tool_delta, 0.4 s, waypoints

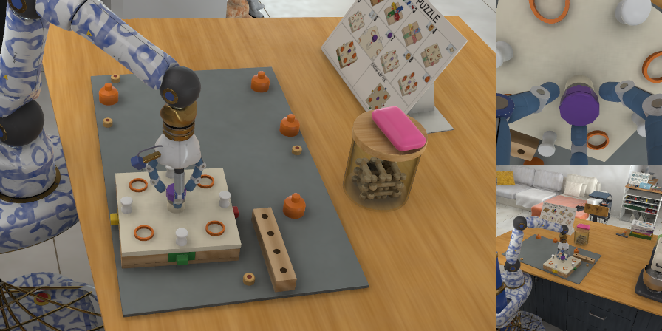R -50 1052 1163, 0 100 1, -15 0 99, 46, tips 0 -31 147, 27 16 147, -27 16 147. Base. Camera 1152, 6 64 77, 100 -9 0

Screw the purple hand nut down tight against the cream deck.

R499500501500500500485t500511500i495496500m507496500
